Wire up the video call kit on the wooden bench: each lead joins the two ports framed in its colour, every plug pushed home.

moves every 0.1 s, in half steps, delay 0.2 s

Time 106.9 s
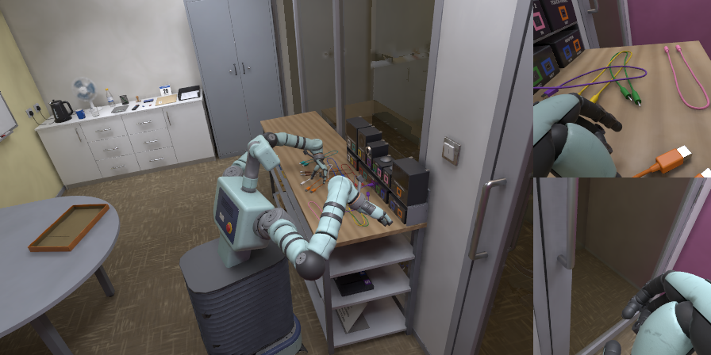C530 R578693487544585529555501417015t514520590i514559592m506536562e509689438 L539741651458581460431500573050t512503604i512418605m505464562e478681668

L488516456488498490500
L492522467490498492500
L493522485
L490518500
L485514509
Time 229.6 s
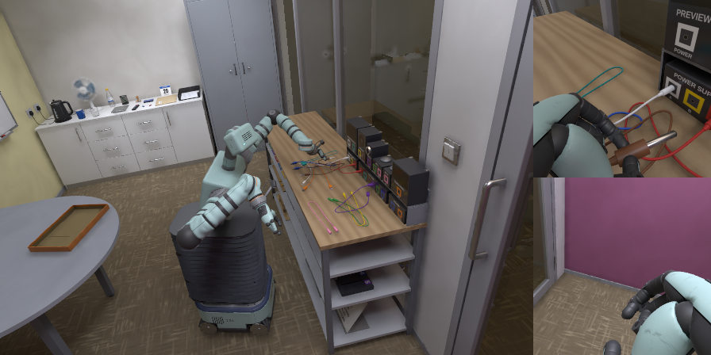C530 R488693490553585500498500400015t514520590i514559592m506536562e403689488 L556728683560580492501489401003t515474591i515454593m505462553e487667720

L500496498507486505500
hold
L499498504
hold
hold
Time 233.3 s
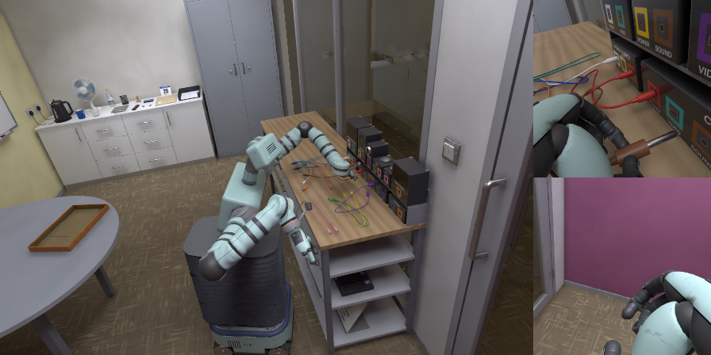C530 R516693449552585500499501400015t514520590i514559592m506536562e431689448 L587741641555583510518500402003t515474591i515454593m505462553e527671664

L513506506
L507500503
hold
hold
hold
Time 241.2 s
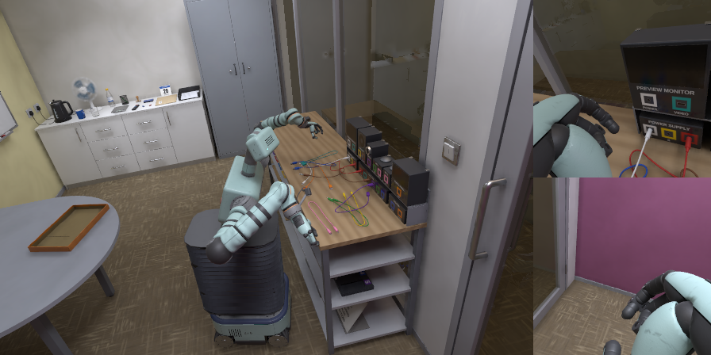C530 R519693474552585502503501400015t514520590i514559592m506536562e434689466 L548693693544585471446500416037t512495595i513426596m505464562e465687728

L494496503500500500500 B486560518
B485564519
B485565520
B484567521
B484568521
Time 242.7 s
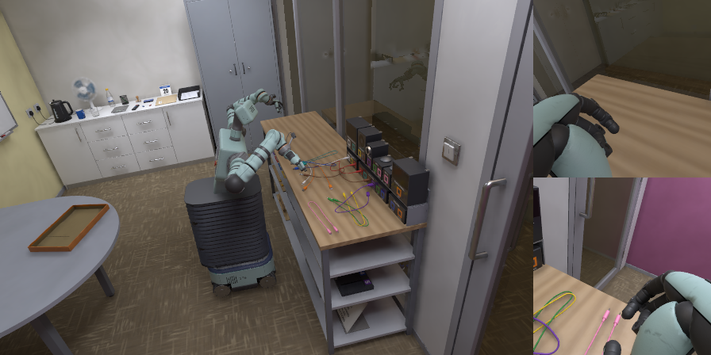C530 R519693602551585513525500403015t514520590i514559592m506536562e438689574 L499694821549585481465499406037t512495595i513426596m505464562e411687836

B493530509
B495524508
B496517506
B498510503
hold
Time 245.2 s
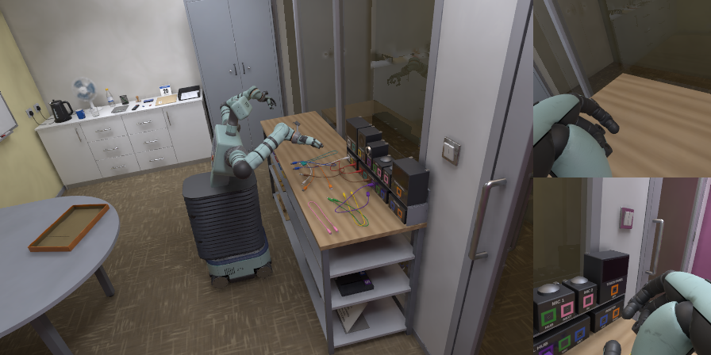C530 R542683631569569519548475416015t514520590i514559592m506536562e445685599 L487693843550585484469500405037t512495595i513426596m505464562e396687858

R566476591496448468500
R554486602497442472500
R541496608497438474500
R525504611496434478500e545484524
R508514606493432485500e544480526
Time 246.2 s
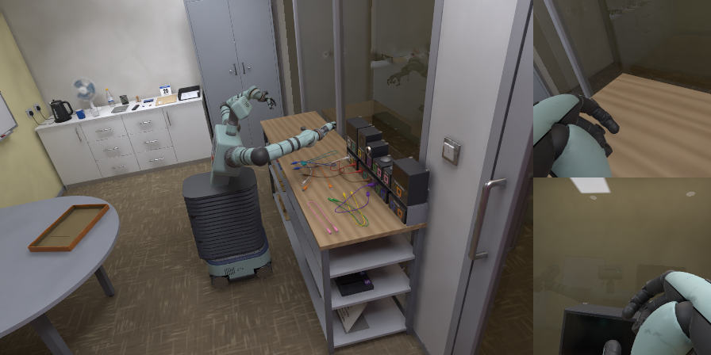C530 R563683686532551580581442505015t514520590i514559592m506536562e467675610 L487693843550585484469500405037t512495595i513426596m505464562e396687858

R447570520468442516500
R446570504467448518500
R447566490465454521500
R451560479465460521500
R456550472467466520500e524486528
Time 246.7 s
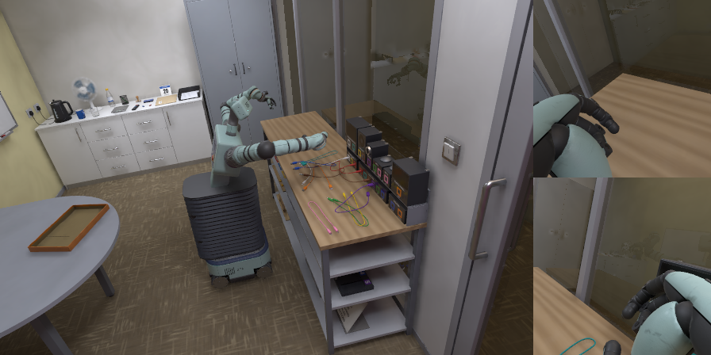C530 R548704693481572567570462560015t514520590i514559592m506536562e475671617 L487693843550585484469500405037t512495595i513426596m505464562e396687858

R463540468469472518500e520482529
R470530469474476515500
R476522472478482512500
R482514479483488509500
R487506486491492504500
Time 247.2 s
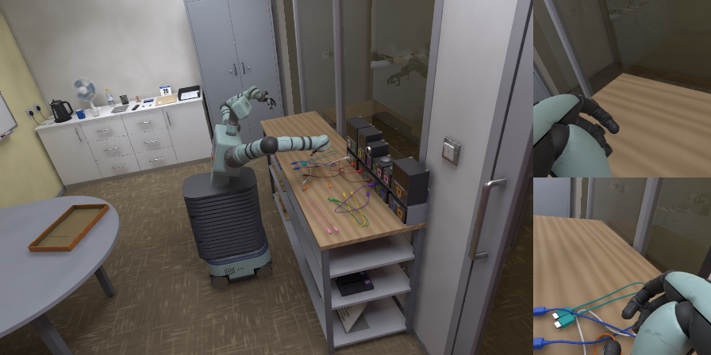C530 R538716685455581539555491583015t514520590i514559592m506536562e480668623 L487693843550585484469500405037t512495595i513426596m505464562e396687858

R495500493496496501500
hold
hold
R496526501t500501500i500499500
R496556501t500502499i500497499
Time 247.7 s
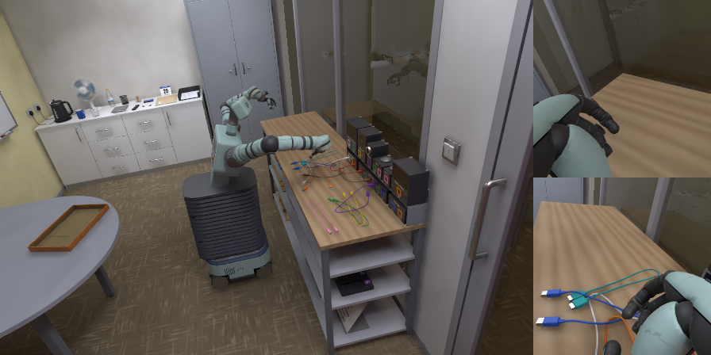C530 R536718681450581529550500587015t514520590i514559592m506536562e481667624 L487693843550585484469500405037t512495595i513426596m505464562e396687858

R498578500t500499500i500499500
R498586498t500500501
R498572498t500500501
R498550498
R496524499
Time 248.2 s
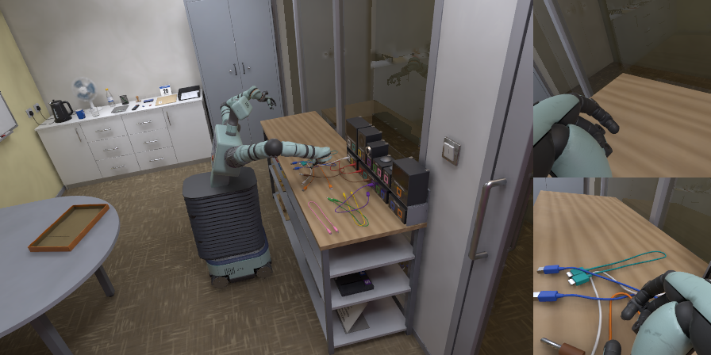C530 R536737681449581529549500587014t514520591i514558591m506536562e484673624 L487693843550585484469500405037t512495595i513426596m505464562e396687858

hold
R498496500
hold
R496498501
R487504507
R476514513500498500500
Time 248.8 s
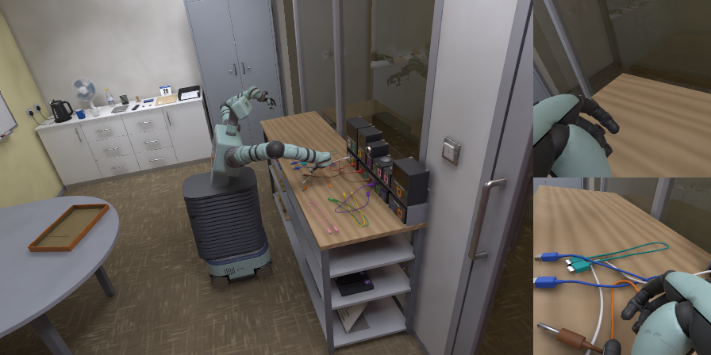C530 R536742681450581529550500587014t514521591i514558591m506536562e486676625 L487693843550585484469500405037t512495595i513426596m505464562e396687858

R466522517500496500500
R463526519500496500500
R469526518
R476528513500498500500
R485524507
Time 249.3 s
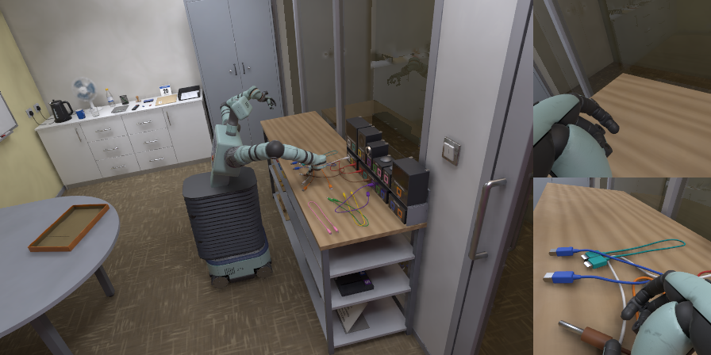C530 R528748686449581528547500588014t514521591i514558591m506536562e486675624 L487693843550585484469500405037t512495595i513426596m505464562e396687858

R493518503
R496512501
R498506498
hold
Rm499500501
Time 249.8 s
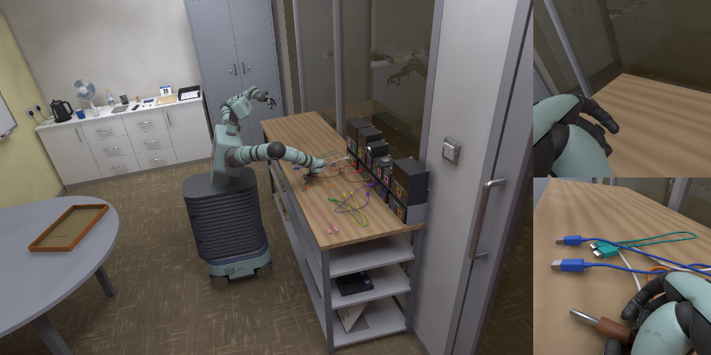C530 R526754687449581527547500588014t514521591i514558591m506536562e487677625 L487693843550585484469500405037t512495595i513426596m505464562e396687858

hold
hold
hold
Ri500501500
Rt500505500i500495500
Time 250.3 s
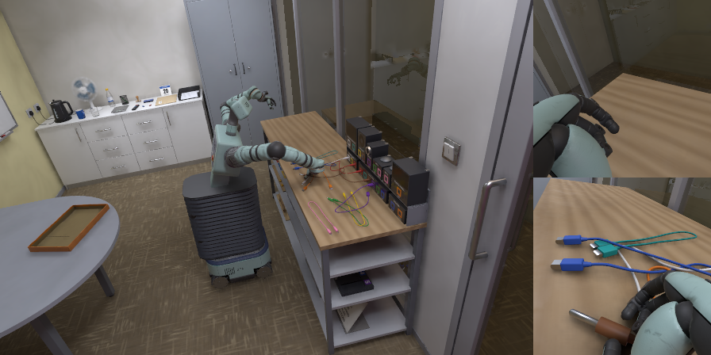C530 R526754687449581527547500588014t514521591i514558591m505536562e487677625 L487693843550585484469500405037t512495595i513426596m505464562e396687858

hold
hold
R498498498i501495500
Rt499497500
Ri500495500
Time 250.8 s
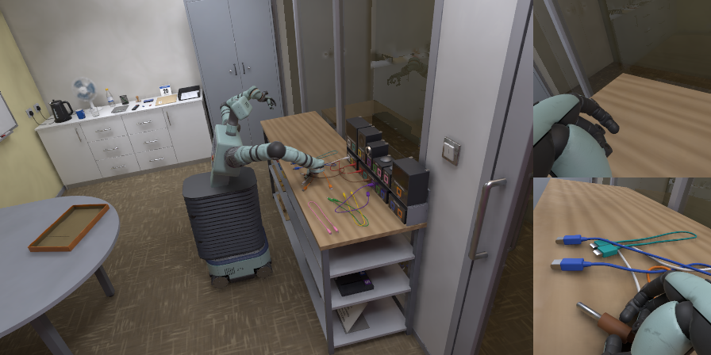C530 R526754687449581527547500588008t515525591i515554591m505536562e487677625 L487693843550585484469500405037t512495595i513426596m505464562e396687858

R498498498i500495500
Ri500495500
Ri501495500
Ri501495500
Rt500505499i501496498m501500499
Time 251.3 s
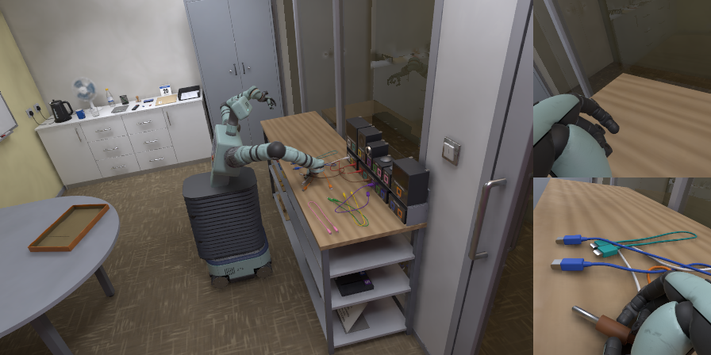C530 R526754687449581527547500588007t514522590i515547592m505536562e487677625 L487693843550585484469500405037t512495595i513426596m505464562e396687858

Rt501514495i502489492m501500498
Rt502522489i504483485m500500497
Rt502522487i504482484m500500497
Rt502520490i504482487m500500497
R498498498t502516492i504484489
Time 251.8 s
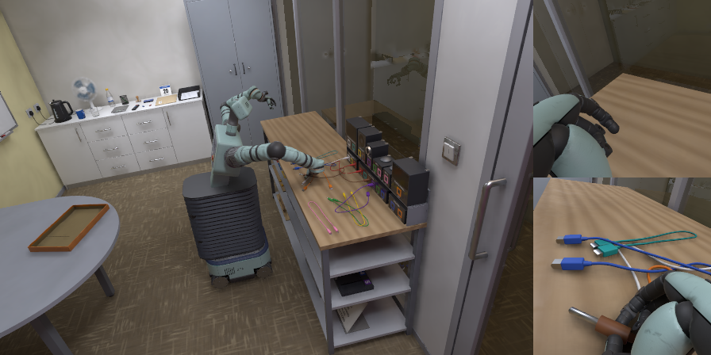C530 R526754687449581527547500588003t515525590i516545591m505536561e487677625 L487693843550585484469500405037t512495595i513426596m505464562e396687858

Rm500500497
R498498498t502518490i504482486
Rt503520488i505480484m500500497
Rt503522486i505478482
Rt503520488i505480484m500500498
Rt503522486i505479482m500501498
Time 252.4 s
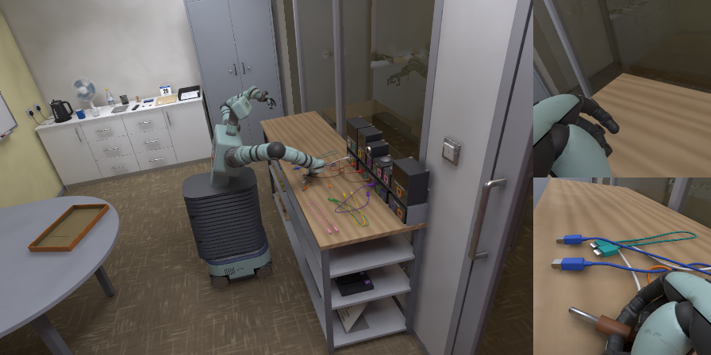C530 R526754687449581527547500588002t515526590i516546592m505537555e487677625 L487693843550585484469500405037t512495595i513426596m505464562e396687858

hold
Rm500501499
R498494498t502518490i504481486m500501498
R498486498t502514492i504484489
R502474498t501510495i502487492
R507462495t501509495
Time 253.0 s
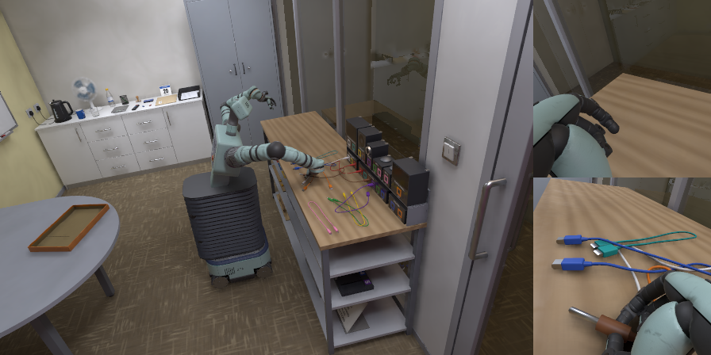C530 R526753687449581527547500588003t515527590i516546592m505538552e487677625 L487693843550585484469500405037t512495595i513426596m505464562e396687858

R511452492m500500501
R513450492t501510495
R509462494e500484510
R504480497e502488510
Re505500505
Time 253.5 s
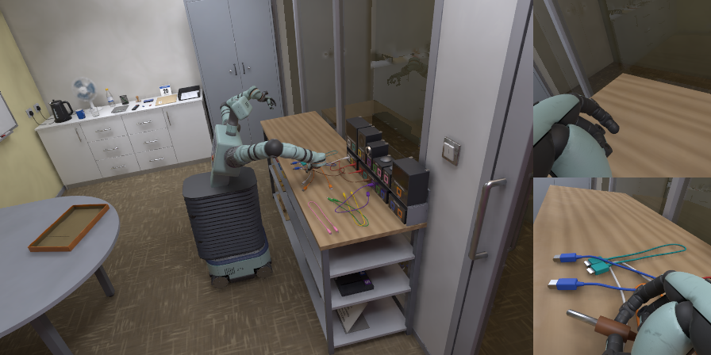C530 R528743685449581527547500588004t514526590i517546593m505538552e484673624 L487693843550585484469500405037t512495595i513426596m505464562e396687858

hold
hold
R498498498505514503500
R497498496509530506500
R497498496514542508500
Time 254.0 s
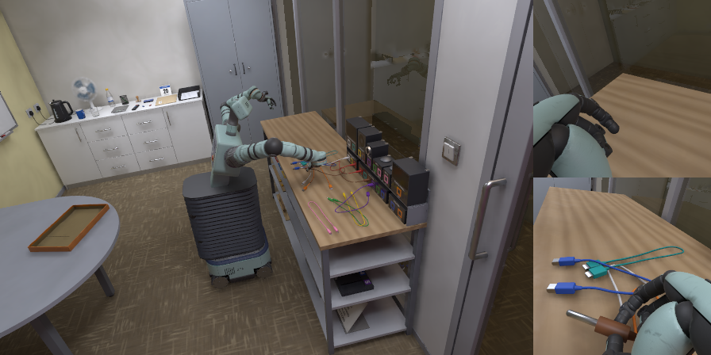C530 R529742685449581528548500588004t514526590i517546593m505538552e484672625 L487693843550585484469500405037t512495595i513426596m505464562e396687858

R499496496518548507500
R506492491518550507500
R516488487517550505500
R527484481517552503500
R534482477517552503500
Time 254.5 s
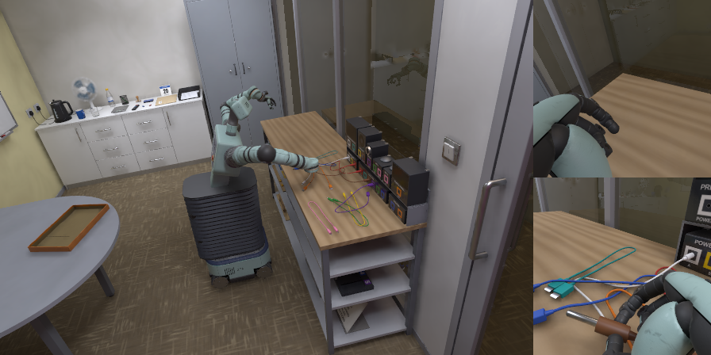C530 R531741685462571559580494559004t514526590i517546593m505538552e475675615 L487693843550585484469500405037t512495595i513426596m505464562e396687858

R538478475517552503500t503511494i502486490
R542476474513552504500
R547474471509554504500t503514493i503485488
R549470470505556505500t502516492i504483487
R551468470501554506500t502518490i505482485
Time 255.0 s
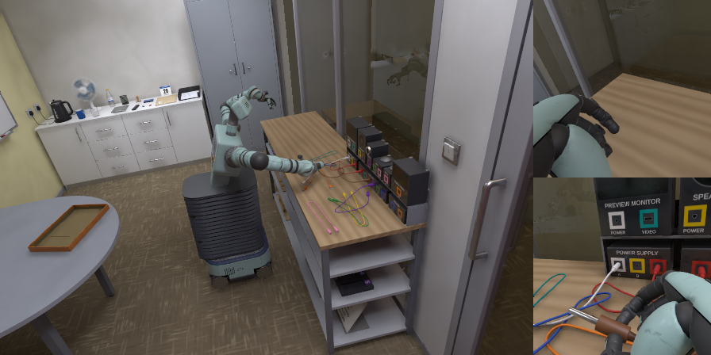C530 R543736679495561579599492512004t516526590i515546592m505538552e466680607 L487693843550585484469500405037t512495595i513426596m505464562e396687858

R555466467500554508500t502520489i505480484e508486509
R559466466496556509500t503522487i506479482e516490511
R557468467492554510500e526490518
R559466466490554510500e535484526
R559464468488554512500e547486534
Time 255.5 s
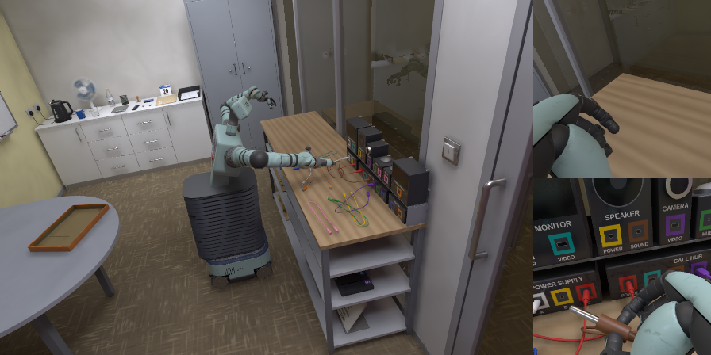C530 R558729670528561574594499466003t516526590i516546592m505538552e466678608 L487693843550585484469500405037t512495595i513426596m505464562e396687858

R556466471486554513500e553484541
R554470473484554513500
R552472476484552513500
R547472477484552513500
R534478483488554512500
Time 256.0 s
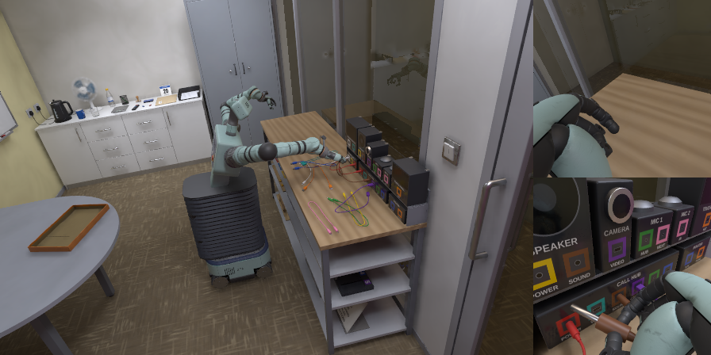C530 R576721660552574542561503421003t516527590i516546592m505538552e477673617 L487693843550585484469500405037t512495595i513426596m505464562e396687858

R525484493492552510500
R527494501495540507500
R530504507497528505500
R527508505498514500500
R519504505
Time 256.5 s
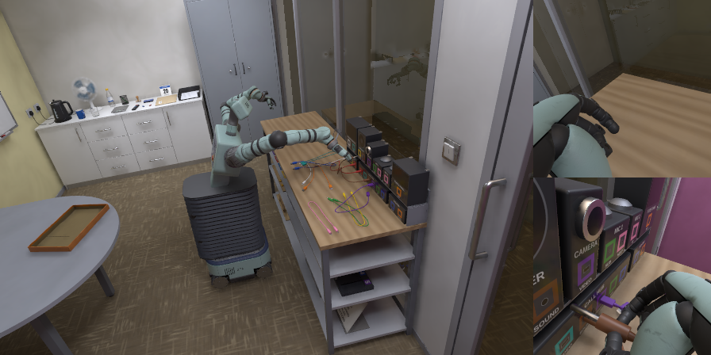C530 R585719656555582513522501402003t516527590i516546592m505538552e491668636 L487693843550585484469500405037t512495595i513426596m505464562e396687858

R508500500
Rt501518490i505481484
Rt500514493i504484488m500500499
Rt500509496i503488492
R500498500t500509496
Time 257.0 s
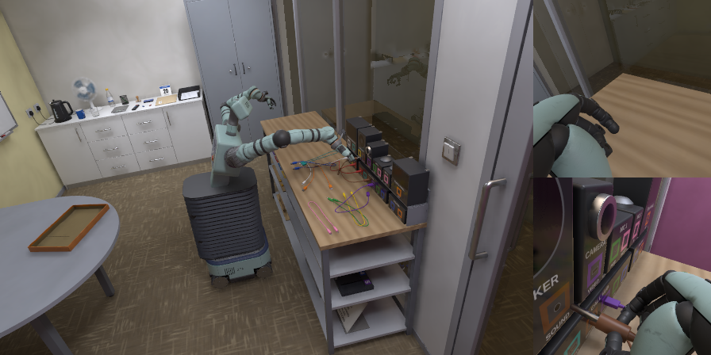C530 R589721657556583511518500402003t516527590i516546592m505538552e495670642 L487693843550585484469500405037t512495595i513426596m505464562e396687858

R503496506499500504500m500500501
R508496509497500507500
R508496509
R507498505
R506498501
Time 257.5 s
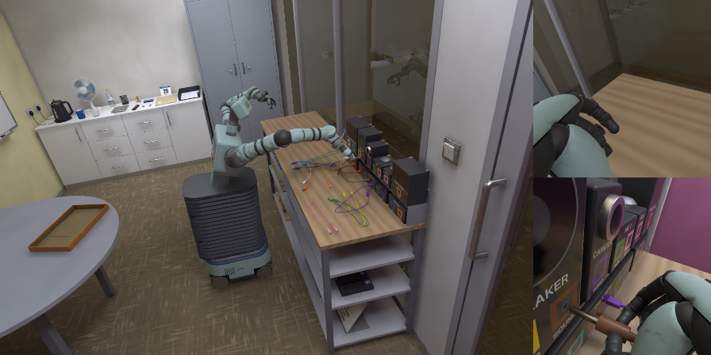C530 R591721658553584510518500402004t515526590i515546592m505538552e496670645 L487693843550585484469500405037t512495595i513426596m505464562e396687858

R506496499
hold
R498496500500500500500
hold
hold
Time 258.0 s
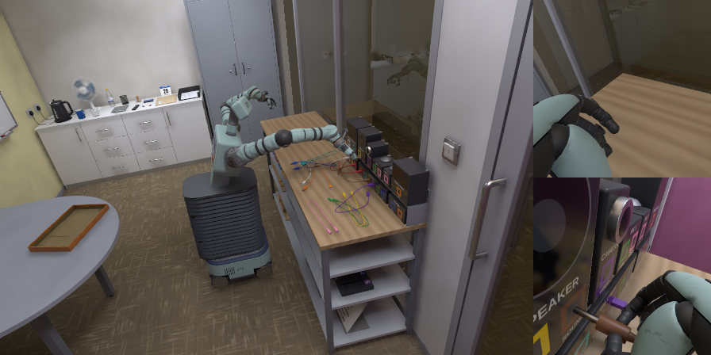C530 R593721659553584510518500402004t515526590i515546592m505538552e498671647 L487693843550585484469500405037t512495595i513426596m505464562e396687858

R502498498
R506498497500500498500
R509496496
R512496498501500496500
R512498500
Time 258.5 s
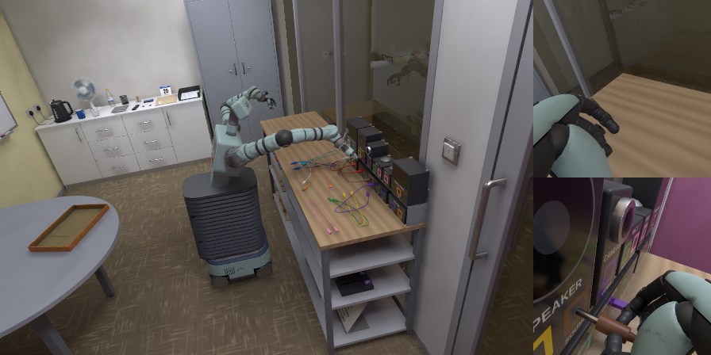C530 R593721659553584509518500402004t515526590i515546592m505538552e498672648 L487693843550585484469500405037t512495595i513426596m505464562e396687858

R513498502t501511495i503486491
R513498506500500498500t502513494i504484489
R511498506t502516492i504483487
R511498506t503518491i505481485
R514498508t503520489i505479483
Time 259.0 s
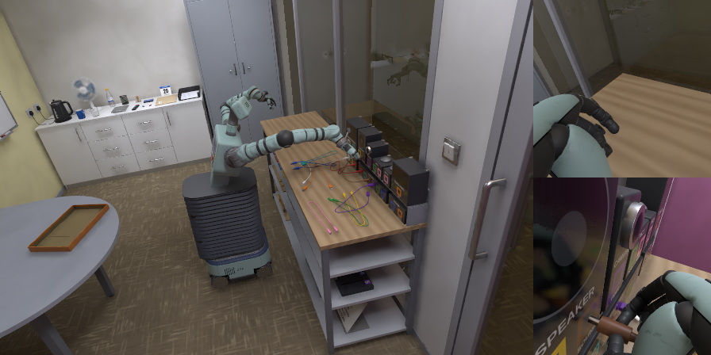C530 R597720659555583509518500402003t514526590i516546592m505538552e500674650 L487693843550585484469500405037t512495595i513426596m505464562e396687858

R514498510t504522488i506478481
R512498510
R512496510
R512496510
R512496510t504522487i505478482
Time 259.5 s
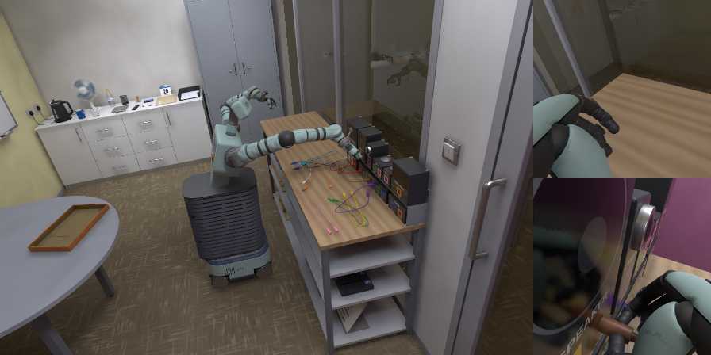C530 R600721660555583509517500401003t513527590i515546592m505538552e501675653 L487693843550585484469500405037t512495595i513426596m505464562e396687858

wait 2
R508498509
Rt505516491i504481487
R505498507t502506498i502493497
R503498504t500499500i500499500
R500498500t500498500i499500500
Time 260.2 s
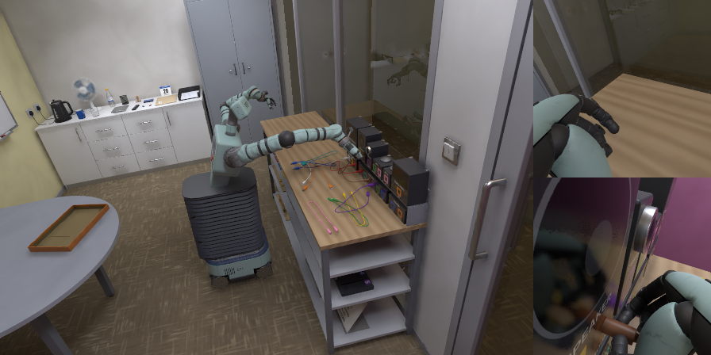C530 R600720660556582509517500401002t511528589i515547593m505538552e502677655 L487693843550585484469500405037t512495595i513426596m505464562e396687858

R495496497t500497500i499500499
R489490498t500497500i500501499
R485486497t500494500i499506498m500499501
R483482495t501490501i499513498m500499505
R483480497t499486502i498517498m500498506
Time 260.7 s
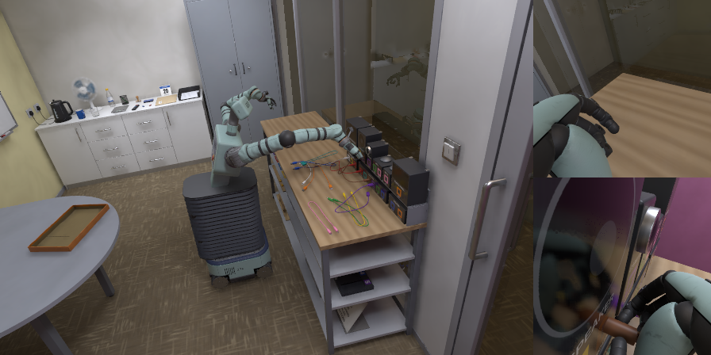C530 R601720660555583510518499402007t511525589i515550593m505538552e502675653 L487694844550585484469500405037t512495595i513426596m505464562e396687858

R477476494t501484507i498517502m500499506
R468468494t501488507i499512504m500500505
R460464491t502494504i500506504
R451462489t501499500m500500502
R434468486
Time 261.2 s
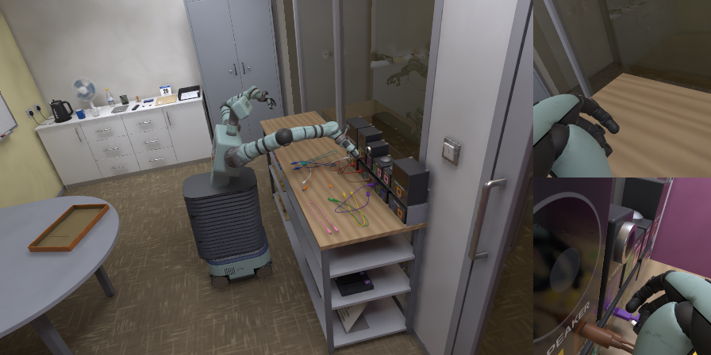C530 R595714659556583510518499402035t511506595i512571594m505536560e497670648 L487693843550585484469500405037t512495595i513426596m505464562e396687858

R419478483m500500501
R410484476e449488432
R405486469500498502500e444506421
R405484461501496504500e440516420
R406480457501496504500e438528422
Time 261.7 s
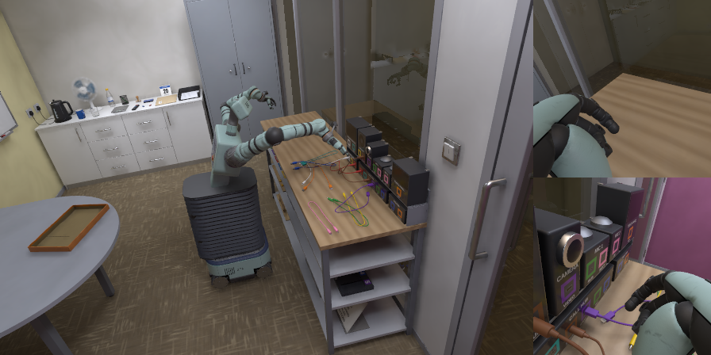C530 R576707655556582510518499402037t512505595i513573596m505536562e485662633 L487693843550585484469500405037t512495595i513426596m505464562e396687858

R408476452501496504500e437540426
R409476452499496504500e436546433
R411476452499496504500e438552441
R411474450501496504500e435554449
R409474450499496504500e433552456
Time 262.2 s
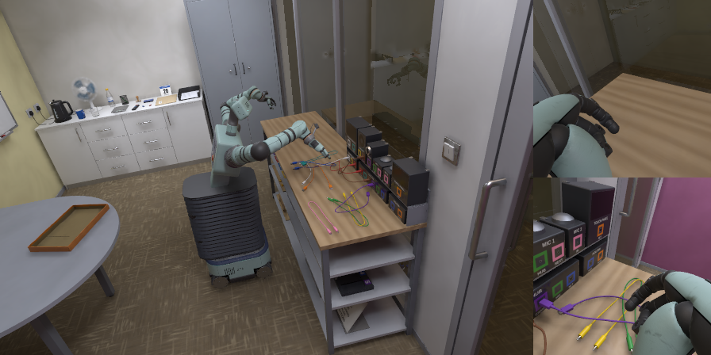C530 R550702643554583512523500403037t512505595i513573596m505537562e466671611 L487693843550585484469500405037t512495595i513426596m505464562e396687858

R409474450499496504500e428548465
R409474450499496504500e426538473
R413476451499496504500e423528482
R432480462e435516490
R452486474498498502500e455506496
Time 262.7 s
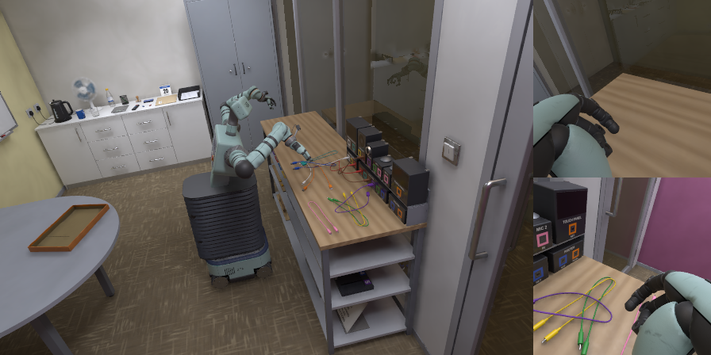C530 R526696630552584514527500404037t512505595i513573596m505537562e446686599 L487693843550585484469500405037t512495595i513426596m505464562e396687858

R475490486
hold
hold
hold
B500499499
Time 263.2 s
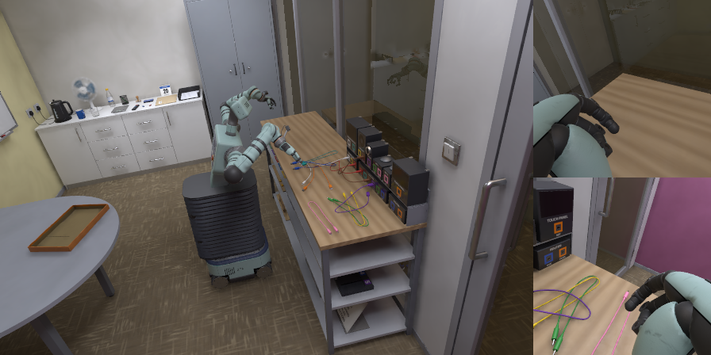C530 R515693624550585515529500404037t512505595i513573596m505537562e434689597 L487693843550585484469500405037t512495595i513426596m505464562e396687858

B499492492
B498479478
B496464463
B494453452
B493446445
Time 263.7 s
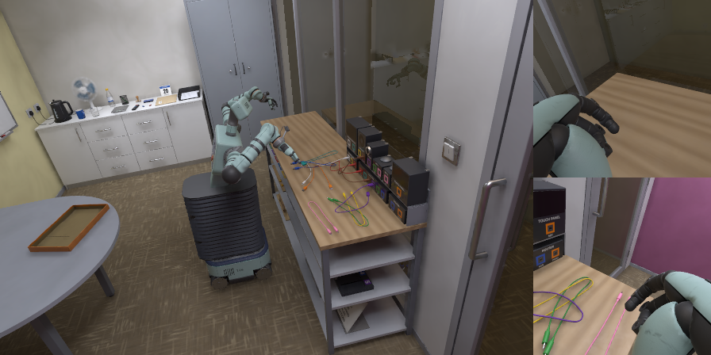C530 R512692618551585512526499403037t512505595i513573596m505537562e431688592 L491694838549585481466499406037t512495595i513426596m505464562e401687853

B493444442
B493446444
B494453451
B495463462
B497477476
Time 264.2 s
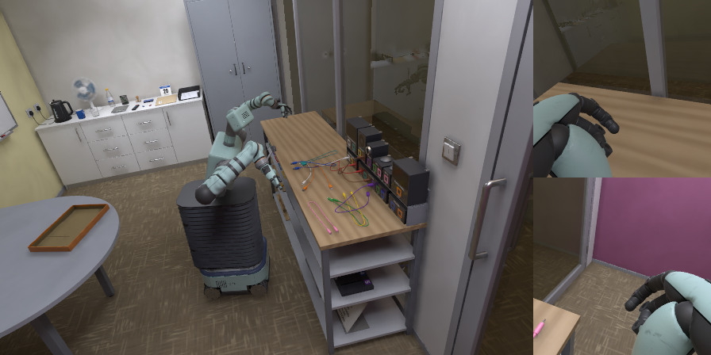C530 R488694563552585503505500400037t512505595i513573596m505537562e403689557 L512693783544585473448500415037t512495595i513426596m505464562e427687819

B499491490
hold
hold
hold
hold
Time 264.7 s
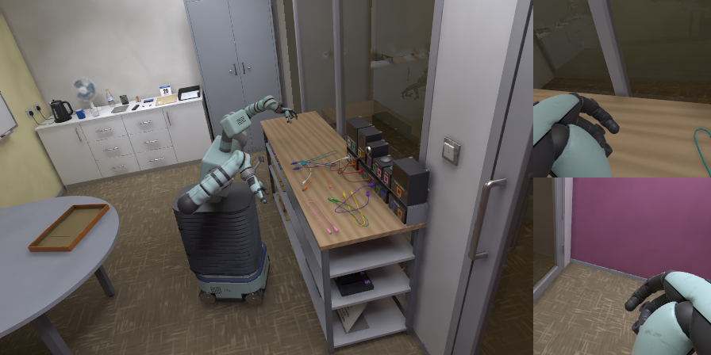C530 R476693546552585499497500400037t512505595i513573596m505537562e391688545 L517693763542585469441500419037t512495595i513426596m505464562e435687805

hold
hold
hold
hold
hold
